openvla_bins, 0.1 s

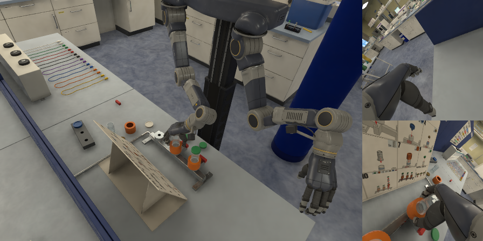R -25 111 1035, -5 73 68, -95 -25 19, 51, tips 16 13 124, 24 79 125, 7 79 125, -10 43 56, -22 42 51. L 374 221 684, -4 73 68, 27 -65 71, 96, tips 15 12 123, 21 -106 124, 4 -106 125, -13 -107 122, -28 -104 102. Base. Camera 895, 4 -73 -68

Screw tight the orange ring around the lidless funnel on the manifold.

128 128 128 128 128 128 98 128 128 128 128 128 128 128 128 128 128 128 128 128 128 128 128 128 128 128 128 128 255 128 128 128 128 128 128 128 128 128 128 128 128 128 128 128 128 128 128
